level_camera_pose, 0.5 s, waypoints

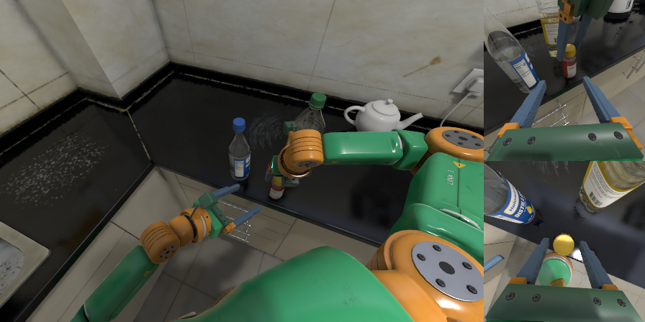R 109 458 285, 1 94 33, 100 2 -7, 59. L 9 458 223, 68 45 58, 65 1 -76, 72. Camera 1355, 0 80 60, 100 0 0
R527614321501594533600502493059 L502614306568545558565501424072

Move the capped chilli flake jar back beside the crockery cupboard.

R527614321501594533600502493028 L502615306568545558565501424072
